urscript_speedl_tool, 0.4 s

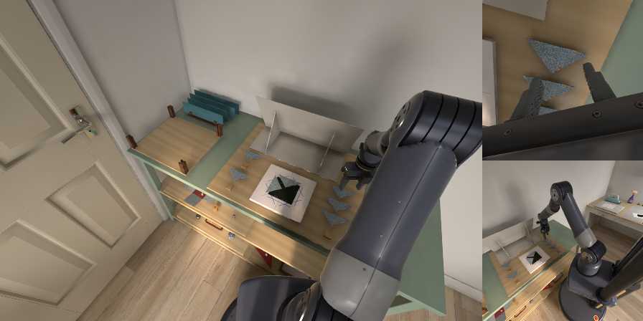R 414 671 458, -1 100 0, 100 1 3, 56. Base. Head 5 49. Camera 752, 0 75 66, 100 0 0

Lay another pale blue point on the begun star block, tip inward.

speedl(in_tool([0.141, 0.208, 0.017, 0.00, 0.00, 1.19]), a=5)
rq_move(125)
set_base([0.000, 0.000, 0.000])
set_head([0.00, 0.00])
